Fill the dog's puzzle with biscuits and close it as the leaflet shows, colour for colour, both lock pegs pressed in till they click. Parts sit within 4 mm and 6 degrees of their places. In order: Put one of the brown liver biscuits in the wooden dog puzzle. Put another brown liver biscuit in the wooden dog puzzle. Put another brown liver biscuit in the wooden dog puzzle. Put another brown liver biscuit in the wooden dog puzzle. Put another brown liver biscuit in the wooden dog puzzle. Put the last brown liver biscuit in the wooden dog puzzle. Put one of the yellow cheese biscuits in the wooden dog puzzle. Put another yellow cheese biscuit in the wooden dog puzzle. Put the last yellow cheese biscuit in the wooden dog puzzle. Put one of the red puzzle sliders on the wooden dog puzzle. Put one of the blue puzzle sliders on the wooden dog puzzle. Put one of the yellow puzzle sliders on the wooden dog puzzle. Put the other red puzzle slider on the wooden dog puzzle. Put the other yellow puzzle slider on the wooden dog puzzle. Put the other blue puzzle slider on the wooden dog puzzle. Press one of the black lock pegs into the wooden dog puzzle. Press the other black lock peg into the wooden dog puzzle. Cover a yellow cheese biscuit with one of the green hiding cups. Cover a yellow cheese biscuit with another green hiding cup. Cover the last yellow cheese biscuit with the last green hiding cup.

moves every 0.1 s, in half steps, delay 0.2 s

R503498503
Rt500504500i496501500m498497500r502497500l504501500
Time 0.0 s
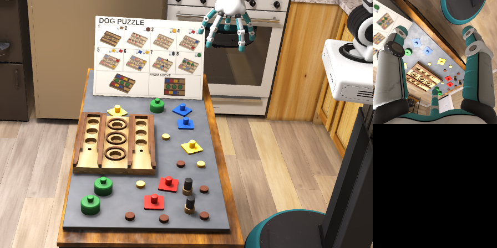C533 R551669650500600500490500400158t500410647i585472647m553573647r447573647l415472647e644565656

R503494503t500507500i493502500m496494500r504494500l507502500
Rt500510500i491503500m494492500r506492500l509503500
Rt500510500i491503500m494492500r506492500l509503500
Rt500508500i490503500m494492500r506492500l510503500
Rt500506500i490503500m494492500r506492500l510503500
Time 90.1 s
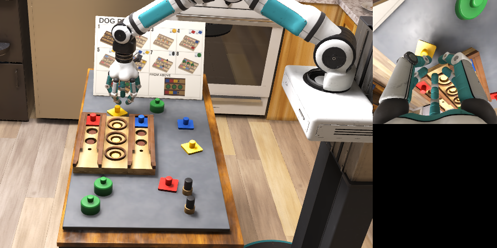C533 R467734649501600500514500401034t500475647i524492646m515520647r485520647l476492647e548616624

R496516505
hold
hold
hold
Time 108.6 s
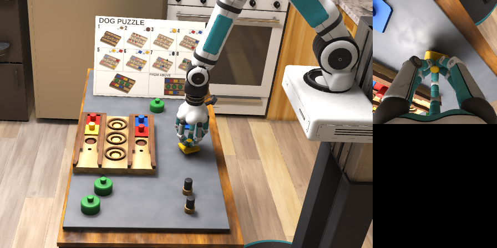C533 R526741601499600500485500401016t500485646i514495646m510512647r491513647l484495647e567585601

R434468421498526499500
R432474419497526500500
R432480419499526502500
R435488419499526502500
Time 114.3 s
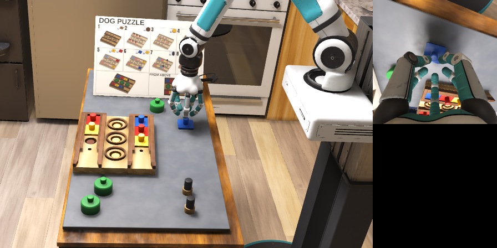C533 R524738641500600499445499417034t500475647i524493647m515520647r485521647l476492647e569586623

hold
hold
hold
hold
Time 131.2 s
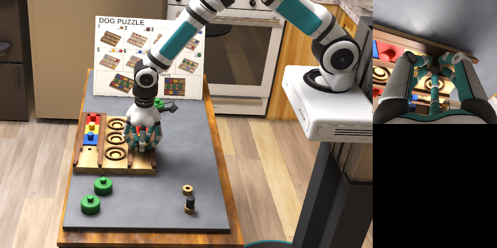C533 R489739589500600501446500416035t500475646i524493646m515521646r485521646l476492646e555598594

R523456467
R538464445
R549474429
R554486420
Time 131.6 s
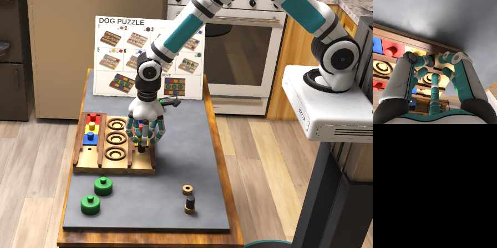C533 R492731585499600501446500416036t500475646i525492647m515521647r485521647l476492646e560592592

R557494417
R557498417
R559502418
R557506417
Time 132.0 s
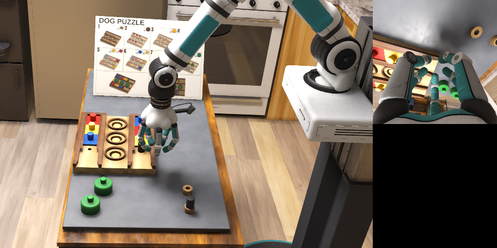C533 R503728568499600501446500416036t500475646i525492647m515521647r485521647l476492646e567587584

R557510417
R556514418
R556516421
R552518429
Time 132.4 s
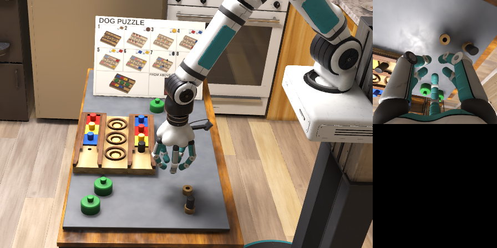C533 R515729549499600501446501416036t500475646i525492647m515521647r485521647l476492646e572585575

R544520438
R531520455
R521518473
R512512489
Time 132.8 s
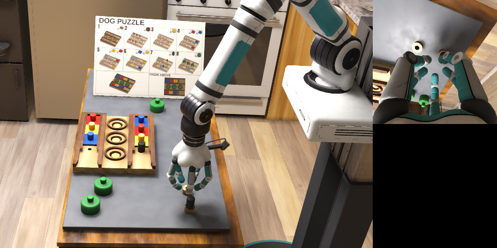C533 R526734533500600501446501416036t500475646i525492647m515521647r485521647l476492646e575587565

R504502498
hold
hold
R500514503t500501500i498501500m498498500r501499500l501500500
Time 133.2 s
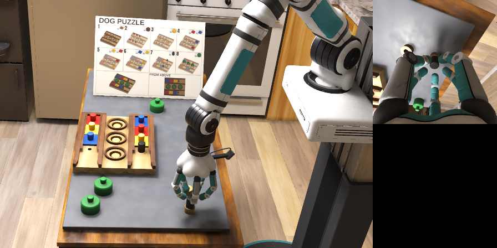C533 R529736529500600501446501416036t500475646i525492647m515521647r485521647l476492646e575589562

R497530503500498500500t500505500i495502500m497495500r503496500l504501500
R497524503m497495500
R500508503t500505500i495502500m496495500r503496500l505501500
R503500503t500505500i495502500m496495500r503496500l505501500
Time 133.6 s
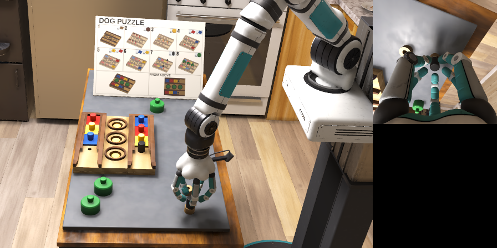C533 R528740529500600501447501415032t500476647i523492647m514519647r486520647l477493647e573591561

R503500503t500505500i495502500m496495499r503496500l505501500
Rt500501500i495502500m499499499r503495500l505502500
R502496501t500502499i498500499m498497498r501498499l502501499
R502480501t500512493i484505490m489485489r510487490l515505490
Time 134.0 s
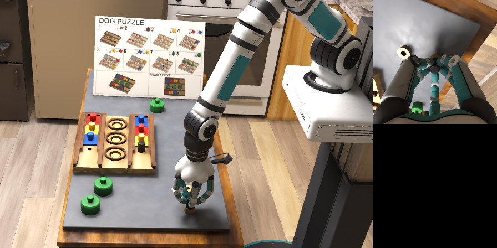C533 R528741529500600501447501415021t500482647i518495647m511515648r489516647l482494647e572592561

R499462504t500522486i472509479m481474479r517476479l527509479
R488450514t500520487m482476480r516477481l526509481
R470448525t500519488i474508482r515478482l525508483
R446452540m483477481
